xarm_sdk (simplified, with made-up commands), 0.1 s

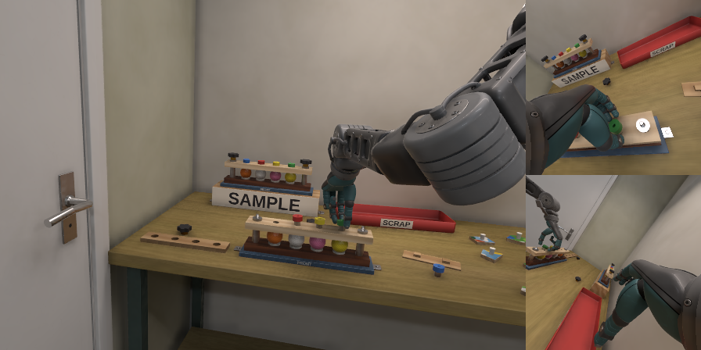R 355 -261 1097, 38 32 -87, 67 55 50, 96, tips 15 -12 123, 21 106 124, 4 106 125, -13 107 122. L 393 232 973, -15 -1 -99, -83 55 12, 35, tips 15 -22 124, 24 -71 125, 6 -72 125, -10 -40 62. Base. Camera -74 962 1263, 70 -68 -22, -68 -73 6
right.set_servo_cartesian([355.0, -261.2, 1097.3, 150.3, -0.6, 129.5])
right.set_gripper_position(850)
right.move_thumb(14.9, -12.1, 123.1)
right.move_index(21.1, 105.7, 124.2)
right.move_middle(3.9, 106.3, 125.3)
right.move_ring(-12.5, 106.7, 121.6)
left.set_servo_cartesian([392.8, 231.8, 973.4, 173.1, -5.1, -123.0])
left.set_gripper_position(308)
left.move_thumb(15.2, -21.9, 124.2)
left.move_index(24.5, -71.3, 125.5)
left.move_middle(6.0, -71.9, 125.1)
left.move_ring(-9.9, -39.9, 62.0)
base.move(0.0, 0.0, 0.0)

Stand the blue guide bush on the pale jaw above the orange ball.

right.move_thumb(14.9, -12.0, 123.1)
left.set_servo_cartesian([392.8, 231.8, 974.4, 173.1, -5.1, -123.0])
left.set_gripper_position(305)
left.move_thumb(15.1, -22.2, 124.2)
left.move_index(24.6, -71.0, 125.5)
left.move_ring(-9.9, -40.1, 65.1)
base.move(0.2, 0.1, 0.0)
